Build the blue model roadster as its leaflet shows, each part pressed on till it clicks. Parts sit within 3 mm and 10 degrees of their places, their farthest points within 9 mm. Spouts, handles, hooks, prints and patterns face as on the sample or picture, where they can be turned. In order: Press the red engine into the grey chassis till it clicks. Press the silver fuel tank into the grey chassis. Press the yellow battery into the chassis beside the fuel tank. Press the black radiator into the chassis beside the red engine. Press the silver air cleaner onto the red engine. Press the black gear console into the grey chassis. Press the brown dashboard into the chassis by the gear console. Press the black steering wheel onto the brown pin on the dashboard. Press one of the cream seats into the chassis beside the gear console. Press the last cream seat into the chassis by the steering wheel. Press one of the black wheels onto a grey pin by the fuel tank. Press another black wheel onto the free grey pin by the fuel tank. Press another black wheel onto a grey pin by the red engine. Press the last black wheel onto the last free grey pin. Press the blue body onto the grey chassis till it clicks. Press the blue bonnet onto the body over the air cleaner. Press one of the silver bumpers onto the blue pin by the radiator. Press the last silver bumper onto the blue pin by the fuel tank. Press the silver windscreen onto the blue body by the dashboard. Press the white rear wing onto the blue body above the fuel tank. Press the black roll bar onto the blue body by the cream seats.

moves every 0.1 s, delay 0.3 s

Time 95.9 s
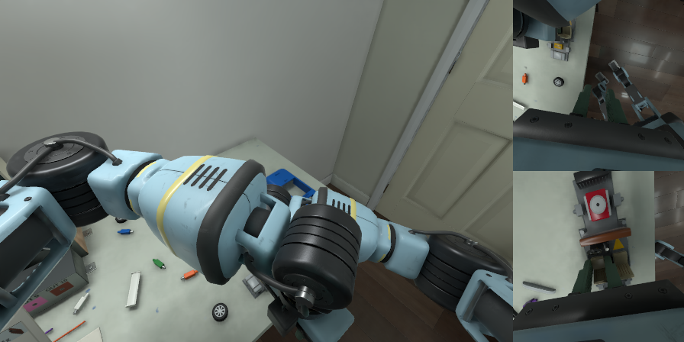C542 R507644319504600501561498421023e576589290 L512607276500600500562500421028e439552303 E500542

hold
hold
hold
R500499500
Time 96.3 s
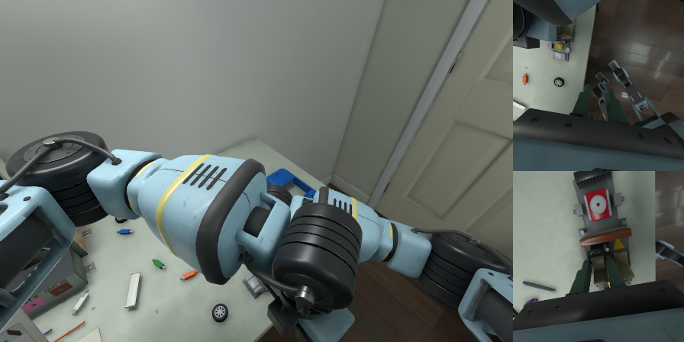C542 R507644319504600501561499421028e577589290 L512607276500600500562500421028e440552302 E500542

R500496499
R500491500
R500483500
R500475500500499500522
R502467501
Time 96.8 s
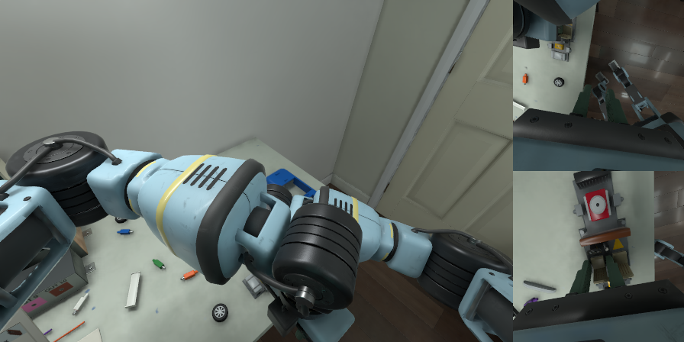C542 R507643319504600501561499421028e577588290 L512607276500600500562500421028e440552302 E500542

R506463503499498499500e504480509
R515466508499495500500e514471510
R525473513500492500500e523471506 L500501501500500500540
R538484520500489500500e530480498 L500504506500500500540
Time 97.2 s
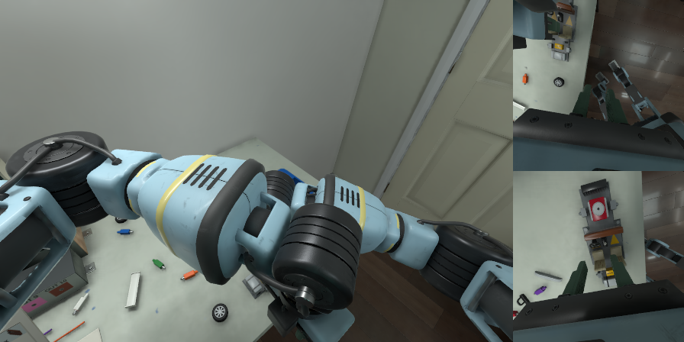C542 R508631319503600501562499422050e578582293 L512607276500600500562500421028e440552302 E500542

R547493525499485501500e534487493 L498508514500500500540
R552498528499484501500e534489490 L497515526500500500540
R553500529499484501500 L495521538
R552501529499484500500 L494526547
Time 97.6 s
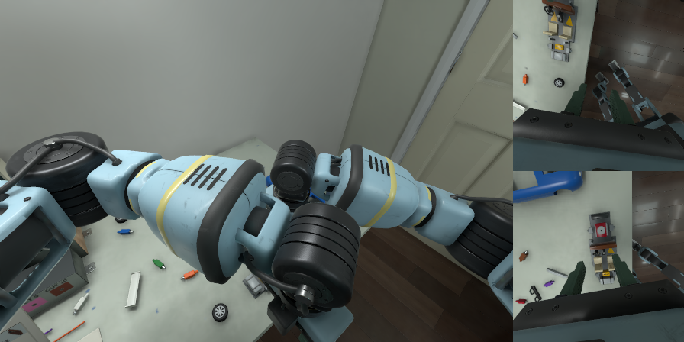C542 R521621327503600502573499431050e591573293 L511608278500600500562500421057e438553302 E500542

R552506528499483500500 L493531552
R550512528500484501500 L493530550
R549518527500485501500 L494526545
R544521524500486500500 L496517530
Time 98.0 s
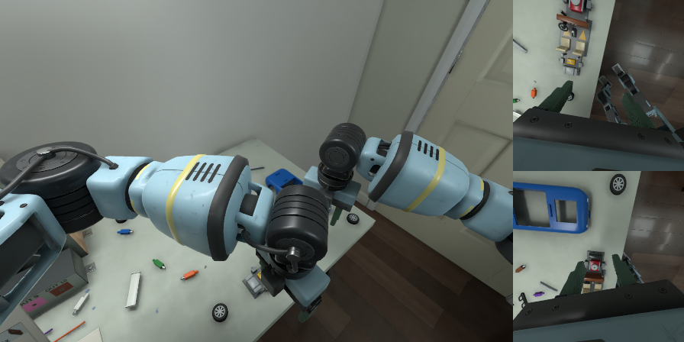C542 R544621339501600500587499451050e603570288 L509618296500600500562500421090e433558302 E500542

R538522521500487500500 L498509516
R525516514501491500500e501500499 L499503506
R513509507501496500500e501498500
hold
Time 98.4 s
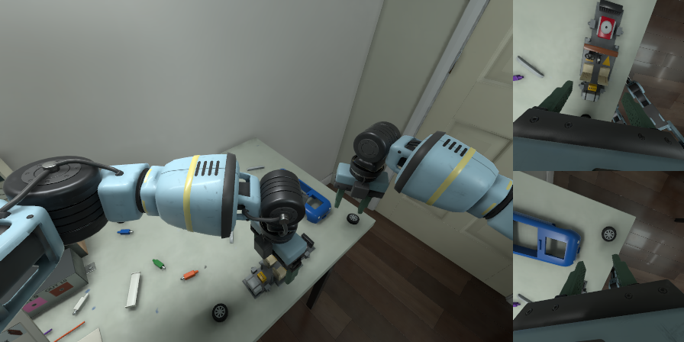C542 R563628349500600500595500470050e606570286 L507628311500600500562500421090e432561301 E500542

R500502500
hold
R500500500
hold
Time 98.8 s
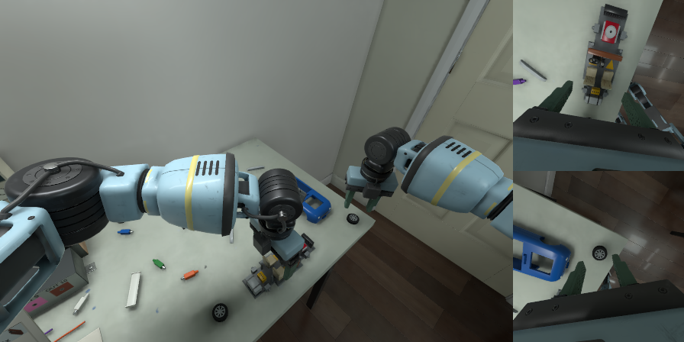C542 R570633353500600500598500478050e606570285 L506629313500600500562500421090e432562301 E500542

hold
R500506500 L501504500
R500514499499499500500 L501510500
R501521498 L500517501
R501524499 L500521501
R501522499 L500522501
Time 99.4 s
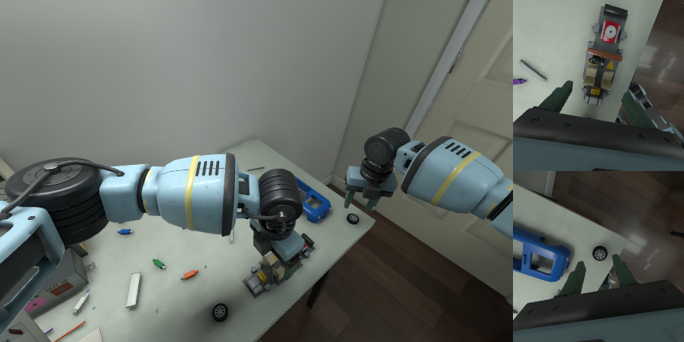C542 R570635353500600500598500478050e606572285 L507630313500600500562500421090e432563301 E500542

R500517499 L500523500
R500509500 L500520500
L500517500
L500511501
